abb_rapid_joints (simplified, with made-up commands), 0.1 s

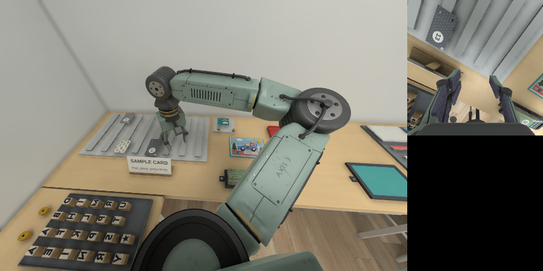R joints 62 109 -77 123 113 -91 47, 605 24 917, 0 -1 -100, 28 -96 1, 60. Torso joints 604. Base. Head -11 47. Camera 234 -15 1334, 67 -13 -73, -19 -98 0
MoveAbsJ [61.8,109.0,-76.8,123.0,113.0,-90.8,47.5], v10, fine, tool0;
g_MoveTo 59.9;
Set_torso [604.2];
Set_base [0.0,0.0,0.0];
Set_head [-10.8,46.8];

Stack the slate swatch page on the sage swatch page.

MoveAbsJ [50.4,107.3,-82.2,116.9,108.6,-88.8,65.4], v500, fine, tool0;
g_MoveTo 59.3;
Set_head [-10.9,46.8];
